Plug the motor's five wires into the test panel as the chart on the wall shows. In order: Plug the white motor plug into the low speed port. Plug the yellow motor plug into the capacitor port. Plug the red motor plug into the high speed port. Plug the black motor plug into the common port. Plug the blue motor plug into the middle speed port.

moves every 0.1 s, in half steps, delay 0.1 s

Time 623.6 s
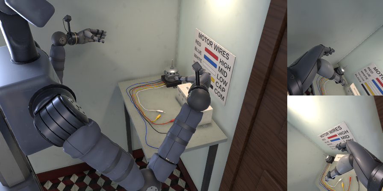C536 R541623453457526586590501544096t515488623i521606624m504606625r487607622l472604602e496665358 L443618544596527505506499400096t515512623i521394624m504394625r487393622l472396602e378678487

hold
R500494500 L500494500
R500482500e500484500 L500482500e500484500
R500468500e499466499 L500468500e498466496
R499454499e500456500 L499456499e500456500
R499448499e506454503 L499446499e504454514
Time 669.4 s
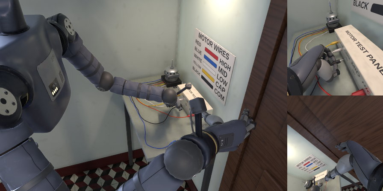C536 R546600366512526596599501487096t515488623i521606624m504606625r487607622l472604602e456641312 L541702500544589512528499404001t518466606i518443608m507455565r490458558l479459553e449649485

L508496501499510506500
L510496503499508504500
L508498503
L508498503
L510500501
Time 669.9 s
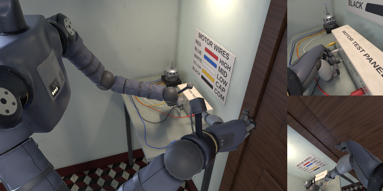C536 R546600366512526596599501487096t515488623i521606624m504606625r487607622l472604602e456641312 L542702500542590510523500403001t518466606i518443608m507456566r490458559l479459553e450648485

L510500503
L508500503
hold
hold
Lt501498499i501504498
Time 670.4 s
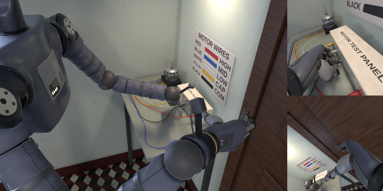C536 R546600366512526596599501487096t515488623i521606624m504606625r487607622l472604602e456641312 L544702501542590510523500403001t517466606i518443608m507456566r490458559l479459553e451647485

Lt501499499
L502500500t501497499l500500501
L506500501t501494497i501507495
L512500504t501490495i502511493m500500499r500499499l500500499
L516500504t502487493i503513492m500499498
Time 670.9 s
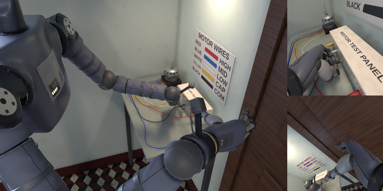C536 R546600366512526596599501487096t515488623i521606624m504606625r487607622l472604602e456641312 L545701501542590510523500403001t518466606i519444608m507456566r490458559l478459554e452647485

L518500505t501489495i502512493r500499498l500499498
L521500505t502488494i503513492m500499498r499499498
L523498505t503487494i502515491l500499499
L522498503t504486493i501516489
L519500505i503515490r500500499
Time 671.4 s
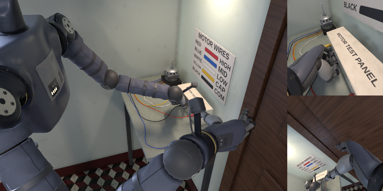C536 R546599366512526596599501487096t515488623i521606624m504606625r487607622l472604602e456641312 L548701502542590510523500403001t517465606i519444608m507455564r490457557l478458552e456646484

L516500504
L514500504
L516500504
hold
Lt501485492m500500499
L514500504498500500500
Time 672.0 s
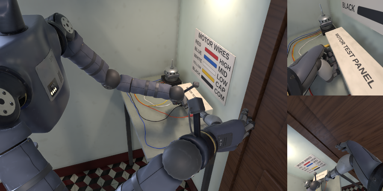C536 R546599366512526596599501487096t515488623i521606624m504606625r487607622l472604602e456641312 L550701502542590510523500403001t518465606i519444608m507455563r490457556l478458551e457645483

hold
hold
L510500503t501489494i502511493
L504500501t501496498i501504498
L502500500t500501500i500499500
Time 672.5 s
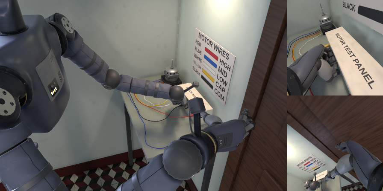C536 R546599366512526596599501487096t515488623i521606624m504606625r487607622l472604602e456641312 L549702502541591509524499403001t519466606i521444608m507455562r490457556l478458551e457645483

L502498500t498502501i497498500
L496500499502500500500t499504500i499497500
L490500499i499497500
L483502493500498498500t500503500
L475500492501496496500t500499500i499497500m500501505r500502504l501502503e480506509
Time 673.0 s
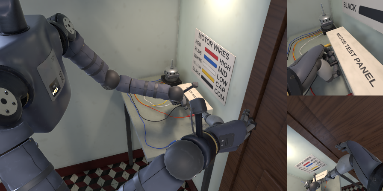C536 R547600366512526596599501487096t515488623i521606624m504606625r487607622l472604602e456641312 L549701502542590510524500403006t518469606i518441608m507455562r490457556l478458551e455646483

L471502492502496498500t500499500m500502507r500501503l500501503
L475500492502496498500m499501508r500502507l500501504
L481502495500496498500m499500506
L488500496m500500505r500500504l501502504
Lm500500502r500500502
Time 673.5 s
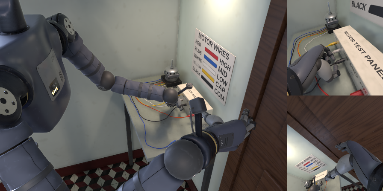C536 R546600366512526596599501487096t515488623i521606624m504606625r487607622l472604602e456641312 L542702500544589513528500404007t518469606i518437608m506456572r490460563l478459556e450648485

L498500500m500500502r500500502l501501503
hold
Lr500500501
Lt500496501i501504500r500500501
Li501505500
Lt500496500i501505500
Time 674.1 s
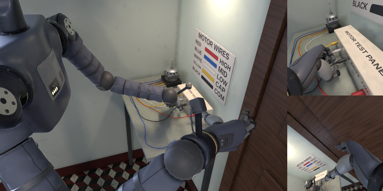C536 R546600366512526596599501487096t515488623i521606624m504606625r487607622l472604602e456641312 L541702500544589513528500404004t518467606i518439608m506457574r490460566l479461559e449648485

Li500505500
Lt500498500i500505500
Li500505500
Lt500498500i501505499
Lt500497500i500501500
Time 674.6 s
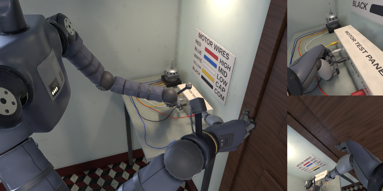C536 R546600366512526596599501487096t515488623i521606624m504606625r487607622l472604602e456641312 L541702500544589513528500404000t518464607i519446609m506457574r490460566l479461559e449648485

Lt500499499i500500499
Lt501496497i501505497m500500499r500500499
L502500500m500500498r500500498l500500499
L506500501m500500497r500500497l500500498
L512498502t500496498
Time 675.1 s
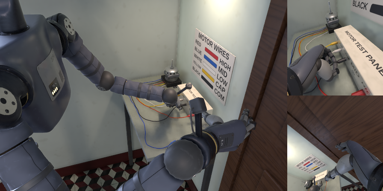C536 R546600366512526596599501487096t515488623i521606624m504606625r487607622l472604602e456641312 L541702500544589513528500404000t518463606i519447608m506457573r490460565l479461559e449648485

L519498505t501495498i501506497m500500498r500500498l500499498
L523498507t501494498m500500498r500499498
L525498508500500498500i501507496m500500498l501499498
L529498508t503493497m500500498r500499498
L533498509
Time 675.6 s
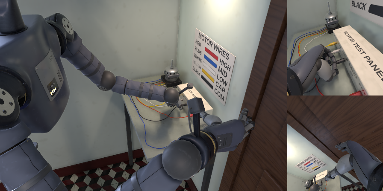C536 R545599365512526596599500487096t515488623i521606624m504606625r487607622l472604602e456641312 L543702501543589513528500404000t515463605i519447608m506456569r490459562l479460556e451647484

L535496511t503492497i502508496m500500499l500500499
L535496511
L535496509t503491496i501510495m500500498r500500499l500500499
R512506502
Lt503489496i499510495r500500498l500500499
